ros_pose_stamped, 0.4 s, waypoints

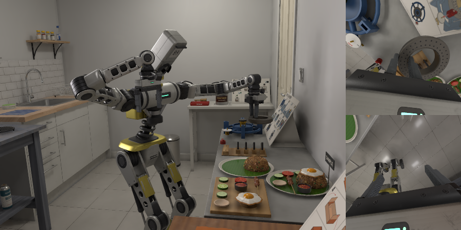R 300 -289 325, 0 0 -100, 0 -100 0, 110. L 428 426 179, 0 1 -100, 93 -36 0, 27. Base. Camera 1213 -1162 534, -65 73 -19, 75 66 -4
right_pose: {position: {x: 0.3003, y: -0.2894, z: 0.3250}, orientation: {x: -1.000, y: 0.000, z: 0.000, w: 0.001}}
right_gripper: {position: 0.1100}
left_pose: {position: {x: 0.4284, y: 0.4257, z: 0.1788}, orientation: {x: -0.826, y: -0.564, z: -0.003, w: 0.002}}
left_gripper: {position: 0.0265}
base: {forward: 0.0000, left: 0.0000, turn_left: 0.000}

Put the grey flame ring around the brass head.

right_pose: {position: {x: 0.3000, y: -0.2897, z: 0.3249}, orientation: {x: -1.000, y: 0.000, z: 0.000, w: 0.000}}
left_pose: {position: {x: 0.3008, y: 0.5153, z: 0.1645}, orientation: {x: -0.825, y: -0.565, z: -0.003, w: -0.002}}
left_gripper: {position: 0.0004}
